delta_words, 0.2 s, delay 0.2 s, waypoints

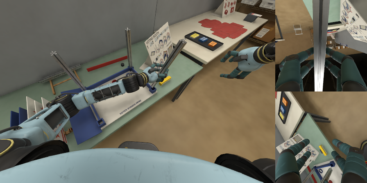R 425 298 335, 11 85 52, -6 52 -85, 56, tips 19 -37 131, 19 36 131, -19 36 131, -19 -36 131. L 142 369 394, 78 17 60, -58 -15 80, 19, tips 19 14 130, 19 -21 131, -19 -22 130, -19 13 131. Base. Camera 609, 0 83 56, 100 0 0

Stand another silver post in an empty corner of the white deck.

R left 1 tipaway 0 open 1t500499500i500500500m500500500r500499500 L right 3 down 22 near 2 tipaway 1 tipleft 1 close 14t500477488i500541475m500540476r500462473 B500500500
